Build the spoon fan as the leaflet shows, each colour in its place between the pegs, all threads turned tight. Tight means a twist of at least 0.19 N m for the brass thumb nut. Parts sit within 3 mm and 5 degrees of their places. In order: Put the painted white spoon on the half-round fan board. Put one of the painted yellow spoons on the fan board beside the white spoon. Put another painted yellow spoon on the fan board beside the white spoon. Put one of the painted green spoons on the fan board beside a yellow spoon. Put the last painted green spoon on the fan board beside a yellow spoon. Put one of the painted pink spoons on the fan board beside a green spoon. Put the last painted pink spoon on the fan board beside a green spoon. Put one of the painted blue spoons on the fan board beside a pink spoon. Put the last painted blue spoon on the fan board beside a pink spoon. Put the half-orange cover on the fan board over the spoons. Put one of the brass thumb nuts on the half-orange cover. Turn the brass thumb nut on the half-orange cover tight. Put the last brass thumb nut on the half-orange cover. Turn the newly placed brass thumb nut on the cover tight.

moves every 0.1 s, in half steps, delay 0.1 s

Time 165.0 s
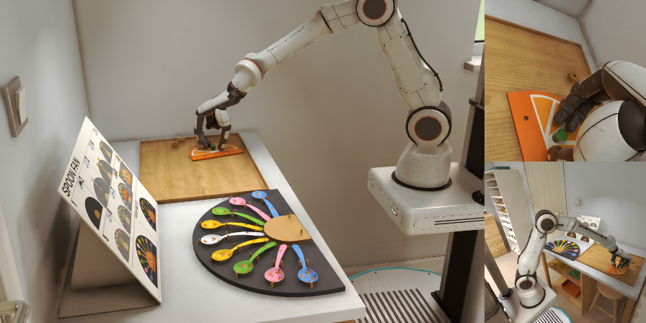C523 R475645633500600499409500541032t521540677i534593678m509593678r486558594l470555584e593531594

hold
Rt500506500i500494500m500494500
hold
Rt500505500i500494500m500494500
Rt500505500i500494500m500494500
Rt500504500i500494500m500494500
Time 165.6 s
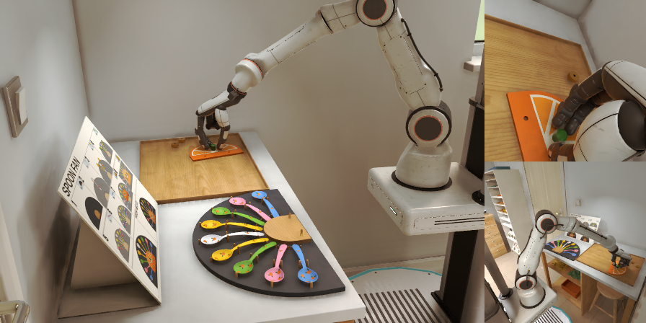C523 R475645633500600499409500541020t521546677i534587678m509587678r486558594l470555584e593531594

Rt500505500i500493500m500494500
Rt500505500i500493500m500494500
Rt500500499i499493500m500499499
Rt500505499i499497499m500497498
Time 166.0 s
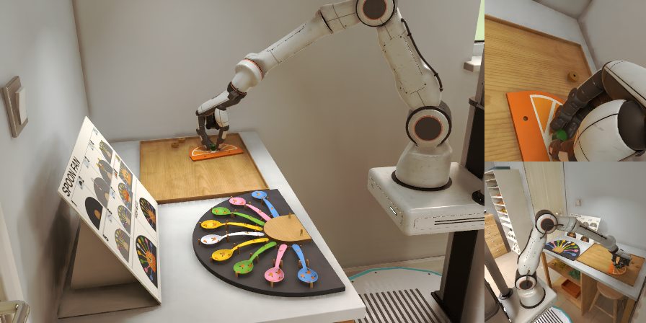C523 R475645633500600499409500541009t521550677i534580679m509581679r486558594l470555584e593531594

Rt501511497i498497498m499495497r500500497l500501497
Rt501513496m499494497r500500496l501500496
Ri499496498r500500496l501501496
R502494500i499495498r500500496l501501496
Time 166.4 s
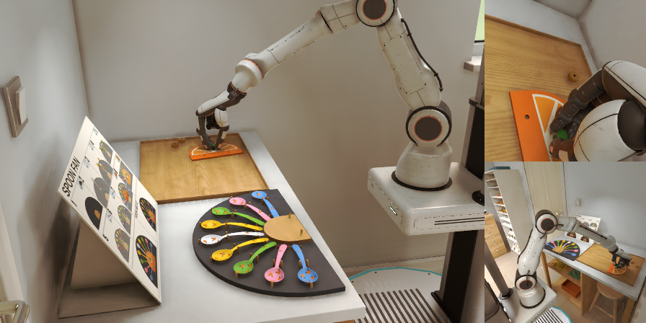C523 R475645633500600499409500541006t522552677i533579679m509580678r486558591l470556582e593531594

R502486500t500509497r500500496
R502478500m500495498r500501496l500501497
R502470500r500501496l500501497
R508462483502492500500
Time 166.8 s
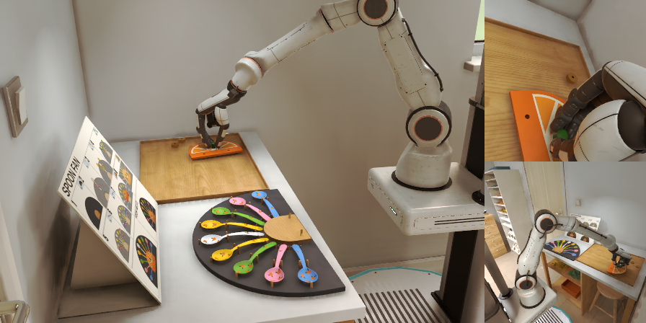C523 R475643633500600499409500541006t522552676i533579678m508579678r486558586l470557577e594531594

R518452453502480500500t500511497i499494498m500494498r499501496l500501497
R528456424500474500500t500513496l500501497
R532470407500470500500t500514496i499493497m500493497r499501497
R535486399500468498500r500502498l500501499
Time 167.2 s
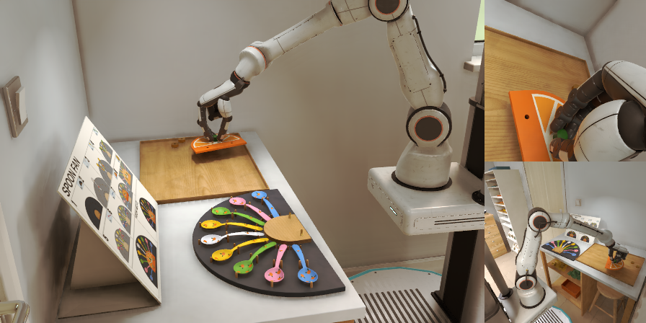C523 R479634624500600501404499529006t522552676i534578678m509579678r486559581l469559573e601527590

R537494394498468498500
R539498392498468498500r500502499
R539498394498470498500
R537498396498470498500
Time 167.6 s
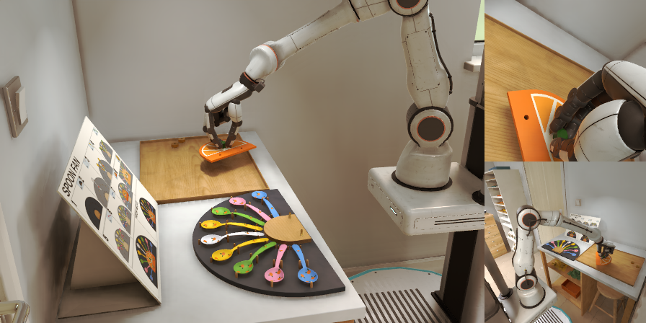C523 R486632602500600502400499505005t521552676i534578678m509579678r486561579l469560572e611524584

R537500394496468499500
R537500396496468499500
R537500396496468499500
R539498394498468498500
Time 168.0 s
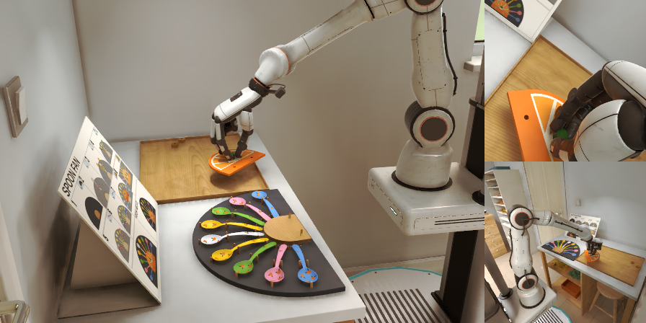C523 R494632580499600502402500482005t521552676i534578678m509579678r486561579l469560572e618522581

R537500396498470498500
R539500392496468499500
R537498394496468499500
R537498394496468499500
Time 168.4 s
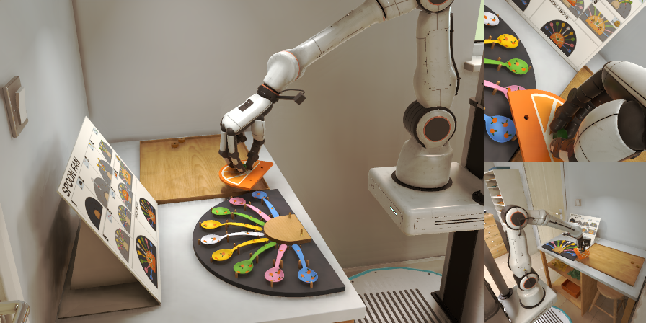C523 R503632557499600502409500460005t521552676i534578678m509579678r486561579l469560572e623521579

R537500394496470499500
R537500396498470498500
R539498394498468498500
R537498394496468499500
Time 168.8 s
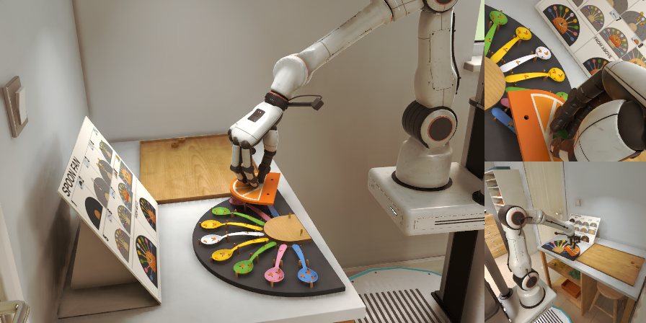C523 R511632534499600502420501439005t521552676i534578678m509579678r486561579l469560572e624521577

R537500396496468499500
R536502401496470499500
R534502405496472499500
R528506424496478499500
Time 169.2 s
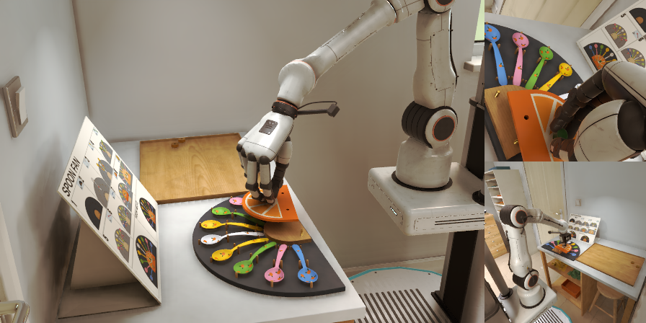C523 R519632512499600501437501422005t521552676i534578678m509579678r486561579l469560572e621522575

R519510445496484501500
R510512470498490500500
R507506489
hold
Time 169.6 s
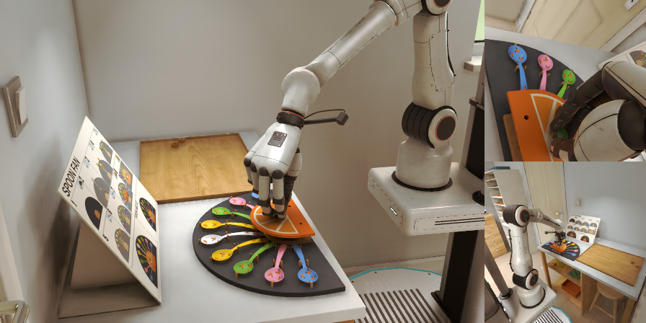C523 R523635499499600501448501415005t521552676i534578678m509579678r486561579l469560572e618522572

hold
R500498502498500498500
hold
hold
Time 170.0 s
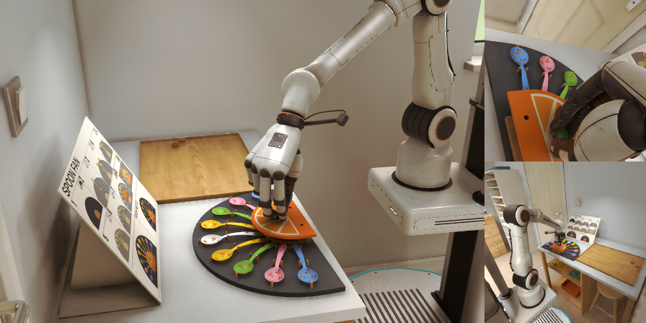C523 R523635499500600500448500415005t521552676i534578678m509579678r486561579l469560572e618522571

R502500502
R502504502
R502508502
R502508502
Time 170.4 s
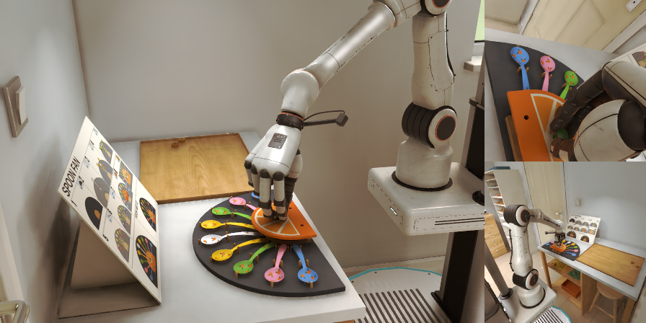C523 R524635499500600500448500414005t521552676i534578678m509579678r486561579l469560572e617522571

R502508502
R500510502
R500510502
R500510502
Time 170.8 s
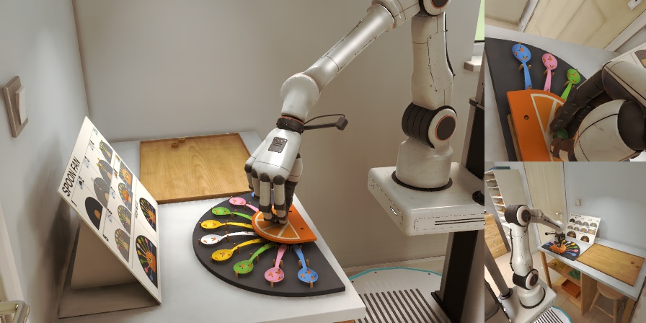C523 R524638499500600500448500414005t521552676i534578678m509579678r486561579l469560572e616523571

R502508502
R502508502
R502508502
R500510502
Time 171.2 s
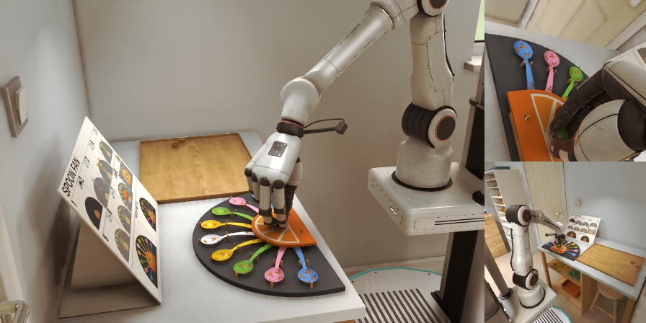C523 R524640499500600500448500414005t521552676i534578678m509579678r486561579l469560572e615523570

R500498502
hold
hold
hold
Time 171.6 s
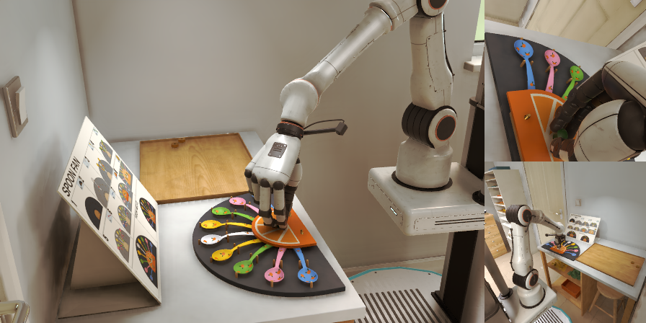C523 R524641499500600500448500414005t521552676i534578678m509579678r486561579l469560572e615523570

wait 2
Rt501512496i498494498m500494497
Rt501505499i499498499m500497499
Rt500499500i500501500m500501500
hold
Rt500498500i500501500m500502500
Rt500498500i500502500m500502500
Rt500495500i500505500m500505500r500500501l500500501
Rt500491500i500510500m500509499r500499502l500500504
Rt500491500i499508500m500506500r500497508l501497507
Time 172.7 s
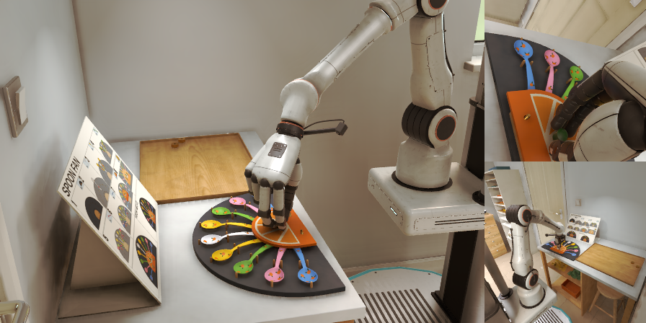C523 R524641499500600500448500415015t521548676i534584678m509585678r486561580l468560573e615523570

Rt500493500i499504500r500498505l502495506
Rr500498509l501497506
R502492502t500500501i500499500r500499507l501499505
R502484502i500501500r500499506l500500504
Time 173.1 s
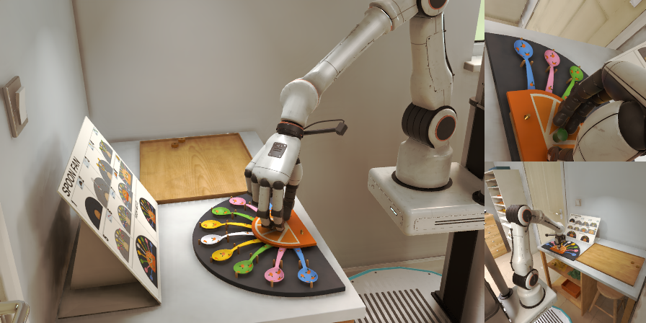C523 R524641499500600500448500415029t521539676i533590678m509590678r486558590l470555582e615523570

R500474502t501506499i500498500m500497499r500500501l500500501
R500466502t500503499i500499500m500500499r500500501l500500501
R500462502t500502500
R502462502i500501500m500501500
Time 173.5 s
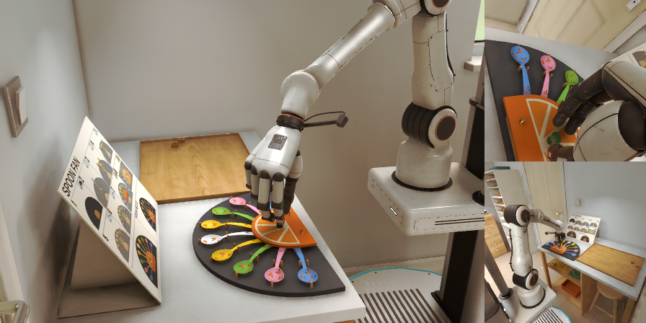C523 R523635499500600500448500415024t522544676i533588678m509589677r486557593l469555584e617522571

R502474502
hold
R500498502500498500500
hold
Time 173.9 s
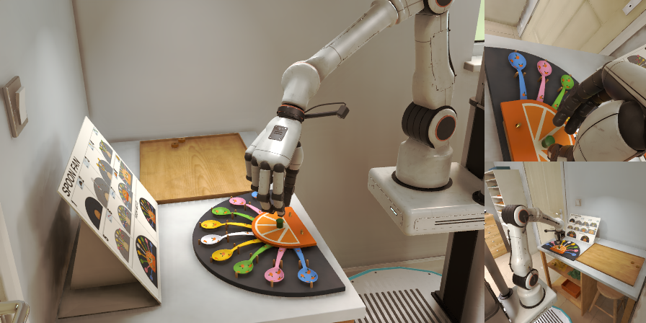C523 R524631499500600500448500414024t522543677i533589678m509589677r486557594l469555585e620522572

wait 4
R500500502
hold
hold
hold
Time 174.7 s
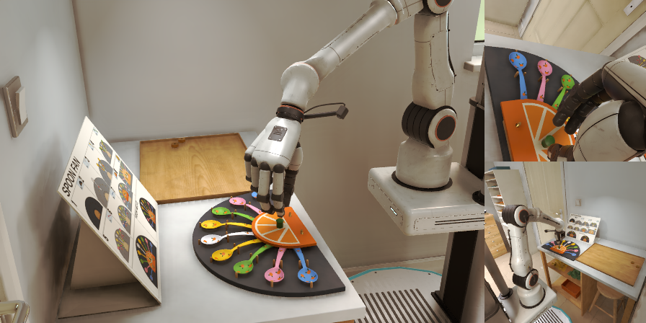C523 R524631499500600500449500414024t522543677i533589678m509589677r486557594l469555585e619522572

Ri500501501
Rt499490502i499514503m499492495
Rt500475504i497529504m498475472
Rt500456501i494546500m499475449
Rt501456497i492537497m501486445
Ri492525495m501498463
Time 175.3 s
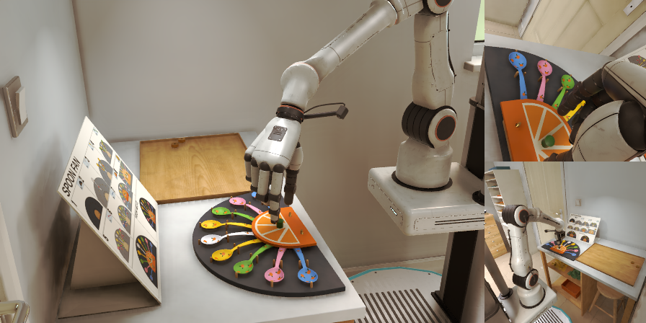C523 R524631499500600500449500414056t521516681i530623682m507564644r486557594l469555585e619522572

Rt500485496i494511496m501500483
Rm501500493
Ri499503499
hold
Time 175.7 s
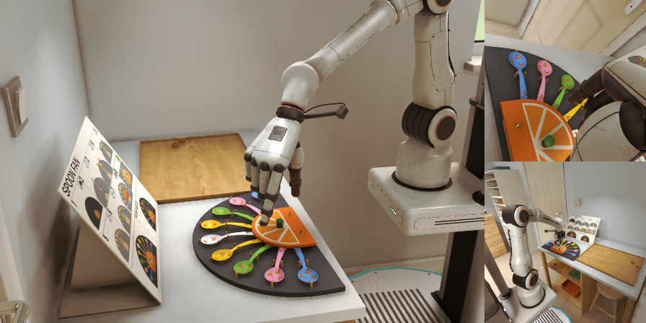C523 R524631499500600500449500414097t522486675i522646677m509562606r486557594l469555585e619522572

R499498506500502500500t500509501i500495501
R494498519500506500500t500515502i500489502
R486498536500512500500t500516501i500490501
R475498556498520500500t500513500i500489500
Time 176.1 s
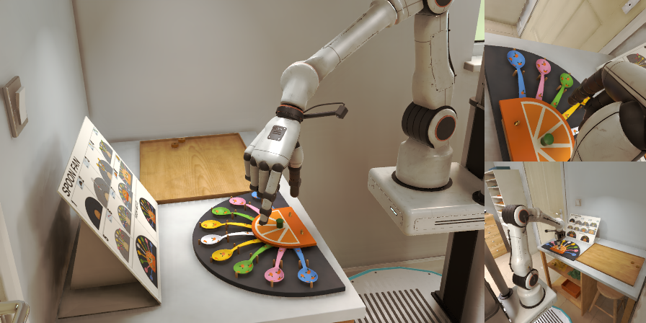C523 R523631500500600500447500415086t522494676i521640678m509562605r486557594l469555585e619522573

R467498571498526500500t500511500i500490500
R461498588500532500500t500513500i500489500
R458498594502534500500t500513500i500489500
R456498598502536500500t500510498i500490500
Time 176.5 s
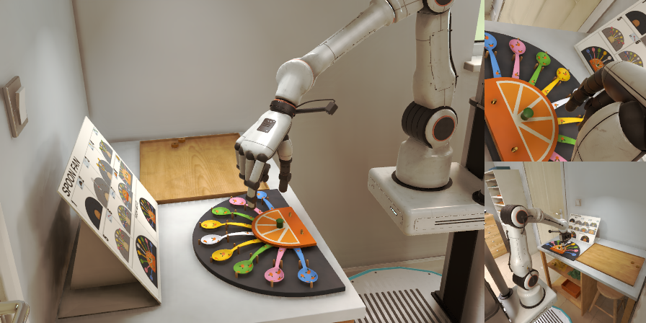C523 R516631515500600499432499427062t522511677i522626678m509562605r486557594l469555585e622521575

R456500598502536502500t500508494i500489497
R456500600502536502500t500508487i500489490
R455498603504538501500t501508484i501488481
R456498598504536501500t500502492i502489482
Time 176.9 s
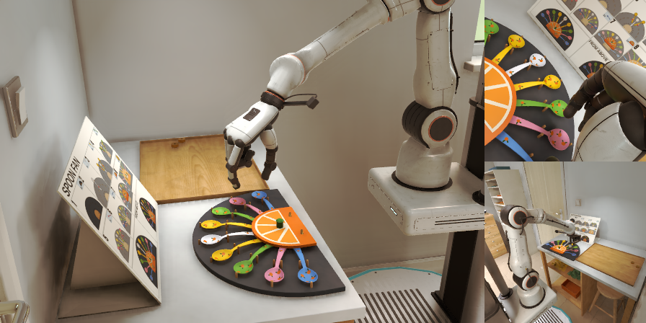C523 R505631536500600498415499448039t522525670i522609674m509562605r486557594l469555585e622521577

R454500599504536501500t501505491i502491490
R454500599502536500500t502509494i501497497
R454498599502536502500t501505495i500497500
R454498599504536501500
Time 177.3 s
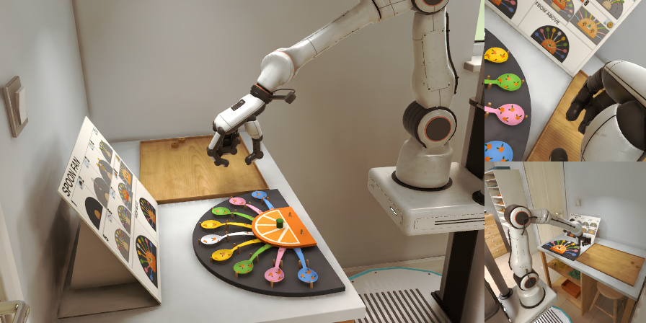C523 R495631557500600498404500473025t524534656i524597656m509562605r486557594l469555585e618522578

R454498601504538501500
R454498601504538501500t500503500
R454498599504536501500t500503500i500498499r500500499l501500499
R454498599504536501500t501505499i501496498m500500496r500500496l501501497
